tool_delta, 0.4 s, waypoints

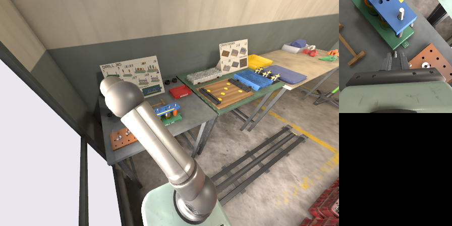R -201 537 488, 51 85 -11, -14 -5 -99, 22. Base. Head -22 46. Camera 599, 0 72 69, 100 0 0

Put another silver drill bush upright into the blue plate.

R477497540494497521500 B500500500 E500500
